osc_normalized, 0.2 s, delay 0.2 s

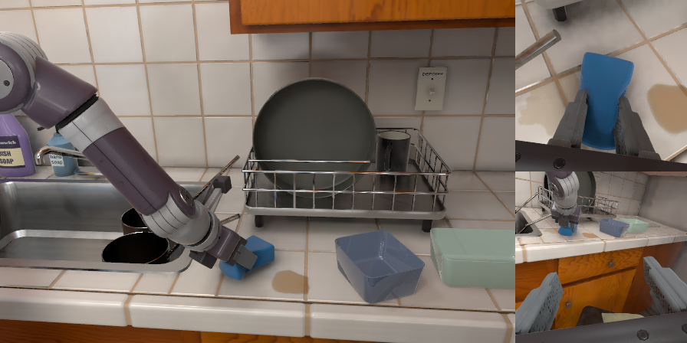R 332 -21 108, 58 81 -7, 77 -53 35, 94. L 486 422 30, 35 60 -72, 82 -56 -7, 33. Camera 613 -252 472, -12 92 -37, 99 12 -3

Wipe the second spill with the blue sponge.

[0.002, 0.001, -0.001, 0.000, 0.000, 0.000, -1.00, 0.145, -0.061, -0.010, -0.001, -0.005, -0.212, 0.36]
